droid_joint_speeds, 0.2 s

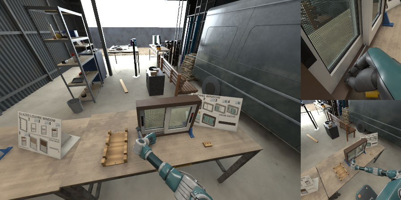R joints 27 6 -44 69 146 74 -37, 647 -71 41, 69 13 -71, 20 -98 2, 0, tips 16 41 124, 17 50 125, 6 43 71, -10 40 63, -21 39 56. Torso joints 771. Base. Head -8 35. Camera 141 -14 750, 81 -11 -57, -14 -99 0

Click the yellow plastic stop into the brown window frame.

[0.00, 0.00, 0.00, 0.00, 0.00, 0.00, 0.00, 1.00, 0.000, -0.007, -0.003, 0.001, 0.012, 0.003, 0.000, 0.000, -0.011, 0.000, 0.000, -0.011, -0.003, -0.001, -0.008, 0.000, 0.000, 0.000, 0.00, 0.00, 0.00]
